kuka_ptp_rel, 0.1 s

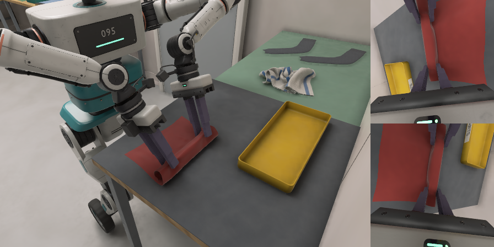R joints 124 30 -130 114 -96 43 -12, 509 -93 39, 42 19 -89, 89 8 44, 28. L joints 110 28 -112 115 74 -64 6, 494 59 39, 45 -12 -89, -89 -9 -44, 28. Torso joints 290. Base. Camera 863 -361 514, -57 54 -62, 70 71 -3

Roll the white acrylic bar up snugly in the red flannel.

R: PTP_REL {A1 -3.01, A2 1.73, A3 1.48, A4 3.82, A5 -12.65, A6 3.93, A7 8.32}
R: GRIP(18.1)
L: PTP_REL {A1 -0.61, A2 -0.77, A3 -1.75, A4 3.45, A5 -8.44, A6 -2.12, A7 6.37}
L: GRIP(18.0)
SET_torso({t1 0.9})
